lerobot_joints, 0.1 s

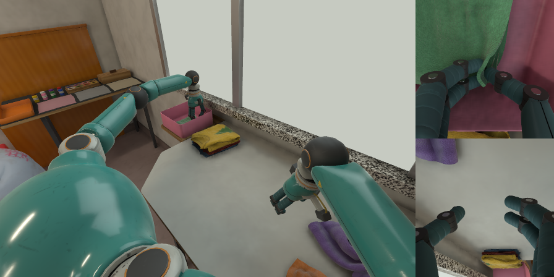R joints 118 98 -66 122 -73 75 76, 485 -239 128, 22 26 -94, -91 39 -10, 50, tips 0 -34 145, 12 33 146, -12 33 146. L joints 121 68 -89 42 -75 87 2, 676 440 43, 3 -1 -100, 100 1 3, 0, tips 0 8 144, 12 -9 145, -12 -9 145. Torso joints 274. Base. Camera 106 -402 598, 49 67 -56, 77 -63 -8
{"right_j1.pos": 118.1, "right_j2.pos": 98.4, "right_j3.pos": -66.5, "right_j4.pos": 122.3, "right_j5.pos": -72.8, "right_j6.pos": 75.0, "right_j7.pos": 76.0, "right_grip.pos": 40, "right_thumb_x.pos": 0.0, "right_thumb_y.pos": -34.2, "right_thumb_z.pos": 145.5, "right_index_x.pos": 11.5, "right_index_y.pos": 32.6, "right_index_z.pos": 146.3, "right_middle_x.pos": -11.5, "right_middle_y.pos": 33.1, "right_middle_z.pos": 146.3, "left_j1.pos": 121.4, "left_j2.pos": 67.8, "left_j3.pos": -89.3, "left_j4.pos": 42.5, "left_j5.pos": -75.4, "left_j6.pos": 86.7, "left_j7.pos": 1.6, "left_grip.pos": 0, "left_thumb_x.pos": 0.0, "left_thumb_y.pos": 7.9, "left_thumb_z.pos": 143.5, "left_index_x.pos": 11.5, "left_index_y.pos": -8.8, "left_index_z.pos": 145.2, "left_middle_x.pos": -11.5, "left_middle_y.pos": -8.7, "left_middle_z.pos": 145.2, "t1.pos": 274.4, "forward.pos": 0.0, "left.pos": 0.0, "turn_left.pos": 0.0}

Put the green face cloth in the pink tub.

{"right_j1.pos": 118.1, "right_j2.pos": 98.4, "right_j3.pos": -66.5, "right_j4.pos": 122.3, "right_j5.pos": -72.8, "right_j6.pos": 75.0, "right_j7.pos": 76.0, "right_grip.pos": 40, "right_thumb_x.pos": 0.0, "right_thumb_y.pos": -34.4, "right_thumb_z.pos": 145.5, "right_index_x.pos": 11.5, "right_index_y.pos": 32.4, "right_index_z.pos": 146.3, "right_middle_x.pos": -11.5, "right_middle_y.pos": 33.4, "right_middle_z.pos": 146.4, "left_j1.pos": 121.9, "left_j2.pos": 68.0, "left_j3.pos": -89.3, "left_j4.pos": 42.8, "left_j5.pos": -75.5, "left_j6.pos": 87.2, "left_j7.pos": 1.8, "left_grip.pos": 0, "left_thumb_x.pos": 0.0, "left_thumb_y.pos": 6.3, "left_thumb_z.pos": 142.8, "left_index_x.pos": 11.5, "left_index_y.pos": -8.7, "left_index_z.pos": 145.5, "left_middle_x.pos": -11.5, "left_middle_y.pos": -7.4, "left_middle_z.pos": 144.7, "t1.pos": 274.4, "forward.pos": 0.0, "left.pos": 0.0, "turn_left.pos": 0.0}
